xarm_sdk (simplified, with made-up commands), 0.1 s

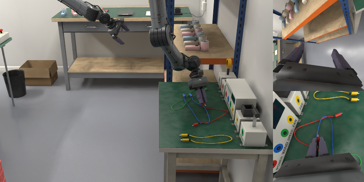R 224 -430 60, -18 -59 -79, -96 29 0, 11. L 212 270 258, 71 0 -71, -66 -35 -66, 94. Base. Camera -935 -1464 833, 53 74 -42, 81 -59 -2
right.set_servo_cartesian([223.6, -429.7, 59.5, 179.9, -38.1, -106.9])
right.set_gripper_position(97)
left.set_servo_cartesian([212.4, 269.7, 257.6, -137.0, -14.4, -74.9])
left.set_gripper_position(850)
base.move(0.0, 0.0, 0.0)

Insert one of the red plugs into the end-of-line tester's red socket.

right.set_servo_cartesian([246.6, -419.9, 60.5, 179.9, -38.1, -93.4])
right.set_gripper_position(0)
left.set_servo_cartesian([212.3, 269.4, 257.5, -137.0, -14.5, -74.9])
base.move(0.0, -0.1, 0.0)
